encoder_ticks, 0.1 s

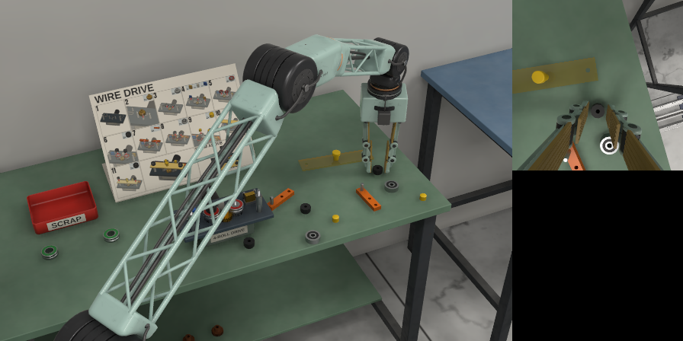R joints 60 56 59 0 66 -34, 539 -868 35, 0 0 -100, -43 -90 0, 38. Torso joints 9. Base. Camera -893 1 1298, 75 -26 -61, -36 -93 -4
2726,2680,2719,2047,2796,1660,38,9,0,0,2048

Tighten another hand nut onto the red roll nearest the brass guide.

2726,2681,2724,2047,2788,1660,38,9,0,0,2048
